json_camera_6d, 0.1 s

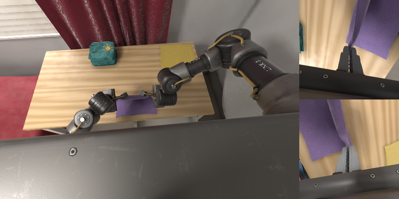R 23 -24 743, -21 -8 97, -4 -100 -9, 3. L -192 -4 734, 0 -10 100, 9 99 9, 4. Base. Camera 1616, 0 -40 -91
{"right": {"position": [0.023, -0.024, 0.743], "rotation": [-0.976, 0.058, -0.209, -0.040, -0.995, -0.088], "gripper": 0.003}, "left": {"position": [-0.192, -0.004, 0.734], "rotation": [0.996, -0.093, -0.011, 0.094, 0.991, 0.095], "gripper": 0.004}, "base": [0.000, 0.000, 0.000]}

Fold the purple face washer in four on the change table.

{"right": {"position": [0.025, -0.003, 0.746], "rotation": [-0.976, 0.064, -0.207, -0.040, -0.993, -0.114], "gripper": 0.000}, "left": {"position": [-0.191, 0.017, 0.737], "rotation": [0.995, -0.094, -0.014, 0.095, 0.989, 0.111], "gripper": 0.006}, "base": [0.000, 0.000, 0.000]}
